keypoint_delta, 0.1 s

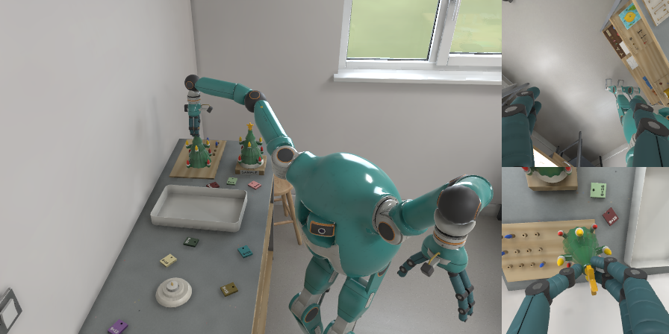R -276 961 1774, -2 99 -10, -12 -10 -99, 9, tips 0 -12 145, 12 15 146, -12 13 146. L 371 745 641, 0 100 0, -65 0 76, 126, tips 0 75 145, 12 -74 147, -12 -74 147. Base. Camera 1180, -1 55 84, 100 3 0

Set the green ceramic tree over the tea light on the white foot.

R499488453499499491501501508t500520490i500484493m500485494 L500500499501501501501501501 B500500500
